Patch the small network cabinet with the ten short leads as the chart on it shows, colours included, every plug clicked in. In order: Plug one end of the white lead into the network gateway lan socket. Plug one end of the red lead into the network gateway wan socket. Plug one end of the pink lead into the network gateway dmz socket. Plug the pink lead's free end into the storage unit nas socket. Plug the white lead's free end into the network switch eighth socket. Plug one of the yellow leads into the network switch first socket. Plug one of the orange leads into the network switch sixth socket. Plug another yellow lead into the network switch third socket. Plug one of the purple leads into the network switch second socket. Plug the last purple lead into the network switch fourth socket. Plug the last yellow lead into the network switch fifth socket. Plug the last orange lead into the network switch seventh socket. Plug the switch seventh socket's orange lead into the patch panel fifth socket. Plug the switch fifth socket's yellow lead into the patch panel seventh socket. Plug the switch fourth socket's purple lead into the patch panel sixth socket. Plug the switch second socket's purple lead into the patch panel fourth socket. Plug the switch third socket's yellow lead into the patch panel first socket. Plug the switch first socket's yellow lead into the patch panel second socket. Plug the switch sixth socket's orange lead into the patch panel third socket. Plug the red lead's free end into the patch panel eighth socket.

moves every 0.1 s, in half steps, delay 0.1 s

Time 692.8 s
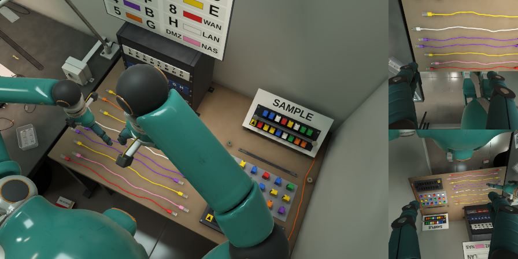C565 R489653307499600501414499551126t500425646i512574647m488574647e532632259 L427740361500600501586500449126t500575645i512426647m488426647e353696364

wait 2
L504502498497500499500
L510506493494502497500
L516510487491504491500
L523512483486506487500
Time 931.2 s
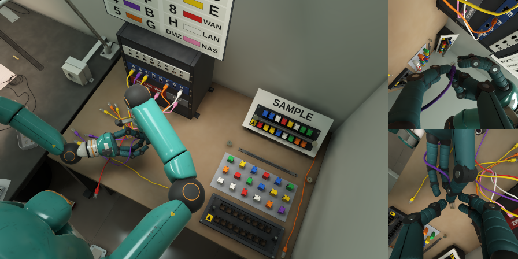C565 R472749363500600500470500595027t500477646i512521647m488521647e505702297 L468751359597502525488416553012t500507645i512489643m488467646e353712370

hold
R500480500
R502446499
R526440484500508500500
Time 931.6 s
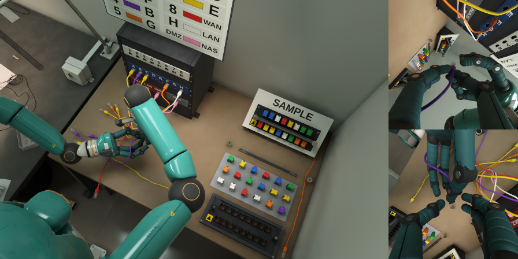C565 R472746363500600500470500595030t500476645i512524647m488523647e505699298 L468751359597502525488416553012t500507645i512489643m488467646e353712371

R562468458500522500500e552472452
R583506434500534500500e572480426 L496496514496494502500
R579534422500538500500e571502415 L490484541494484505500
R565554418498540501500e561522414 L481472567493474508500
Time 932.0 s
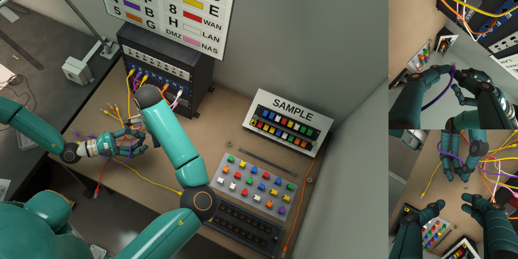C565 R483741355500600500484500599030t500476645i512524647m488523647e515695288 L468751361596502526487416553012t500507645i512488643m488467646e352711371

R554564417498540501500 L476466583492468511500
R549568418500540500500 L475464590491464514500
R550570415500542500500 L476464592491464514500e499438507
R550572415498542501500 L493470590491464514500
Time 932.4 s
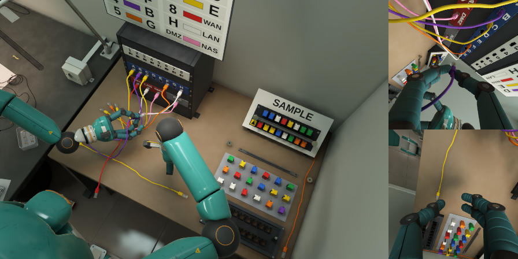C565 R497756334500600500518500598030t500476645i512524647m488523647e529702263 L462743380586513549481419555012t500507645i512488643m488467646e350698373

R548572419500540500500e521526410 L523482587490464512500
R536576436500534500500 L544494579491472509500
R521576466500524500500 L544498567497484506500
R506560490498514501500 L534502552
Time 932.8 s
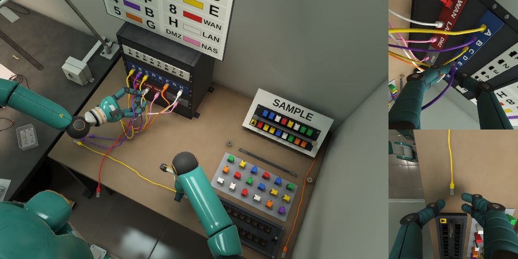C565 R506772319500600500545500590030t500476645i512524647m488523647e531708249 L467740399572523566475420555012t500507645i512488643m488467646e360693372

R500528500 L525500539
L515498524
hold
hold
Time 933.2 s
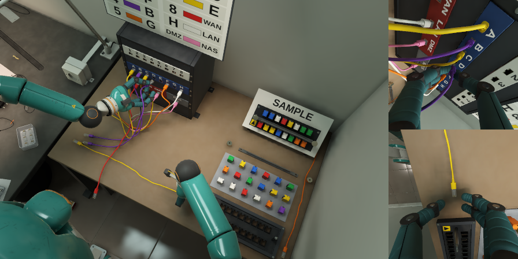C565 R506778319499600500548501588030t500476645i512524647m488523647e531710249 L472740406571523567475420555012t500507645i512488643m488467646e363694372

hold
hold
hold
hold
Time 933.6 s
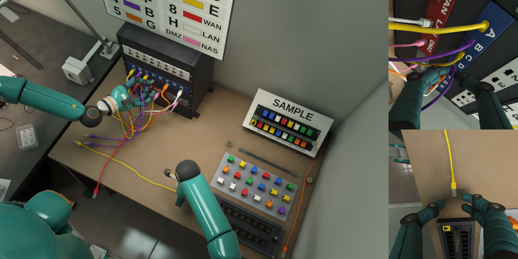C565 R506778318499600500548501588030t500476645i512524647m488523647e531710249 L472740406571523567475420555012t500507645i512488643m488467646e363694372

R499500498
hold
hold
hold
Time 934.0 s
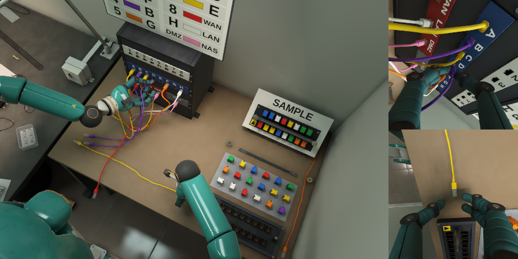C565 R506778318499600500548501588030t500476645i512524647m488523647e531710249 L472740406571523567475420555012t500507645i512488643m488467646e363694372

R494516505500496500500t500501500i500499500m500499500 L504500507496494502500
R487534509500494500500t500504499i500496499m500496499 L507500510495490503500
R489544508t500503500i500496500m500496500 L507500510496494502500
R494544505502498499500t500502500i500498500m500498500 L504500507
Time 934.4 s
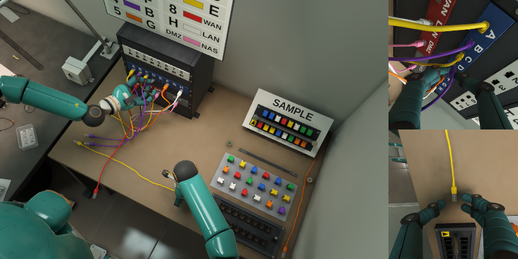C565 R505783320499600499546501589027t500478645i512522647m488521646e530712250 L473740407568526569473421556012t500507645i512488643m488467646e365693371

R498534501t500505499i500496499m500496499 L499496507
R499524498t500501500i500499500m500499500 L497494506
R500512500t500504499i500496499m500496499 L494494505
Rt500500501i500499500m500500501 L496496505500498500500
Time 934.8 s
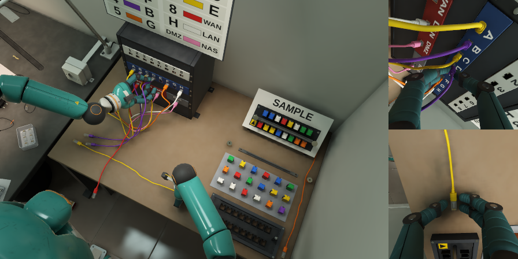C565 R504789320500600501545500589020t500481645i512518646m488518646e529716251 L473739409568526569473421556012t500506645i512488643m488467646e365692371

Rt500504499i500497499m500498499 L501500502506492495500e512510498
Rt500507498i500494499m500495499 L504504500514484488500
Rt500508498m500494499 L508508498519480485500
Rt500505498 L511508499522478486500
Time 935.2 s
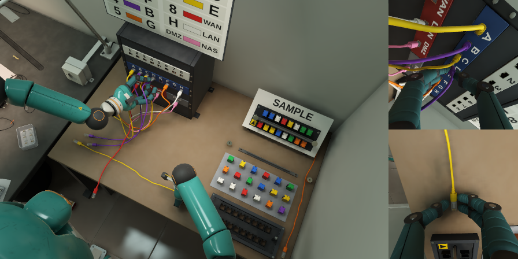C565 R504789320500600501545500589010t500487643i512514645m488514645e529717251 L473740408562516577463419546011t500506645i512487643m488467646e370698370

Rt500500501i500499501m500499501 L513510500524476485500
Rt500495502i500503501m500503501 L512510498522478486500
R499504498498500501500i500503501m500503501 L509506500514486493500
L505502502505496497500
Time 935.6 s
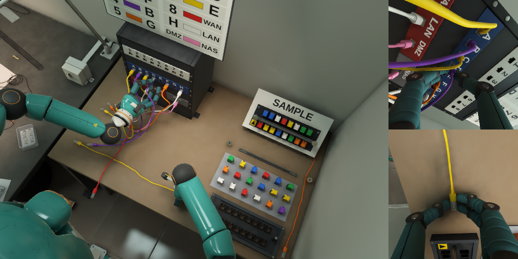C565 R504789320500600500545500589012t500486644i512514645m488514645e529716251 L475742408550500587451418528011t500506645i512488643m488467646e379708365

Rt500496501i500504501m500503501 L502500504
hold
Rt500500501i500500501m500500501
R502504499t500504500i500497500m500497500 L502500508504504498500
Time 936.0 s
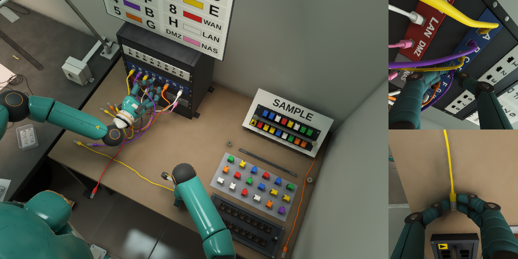C565 R504789320500600500545500589014t500484644i512515646m488515645e529716251 L475742408550499587450418528011t500506645i512488643m488467646e379708365

R502502499t500507498i500495499m500495499 L500500513506508495500
Rt500508497i500494498m500494498 L501500520
Rt500507497i500494498m500494498 L502498521
Rt500506498i500494498 L505496522
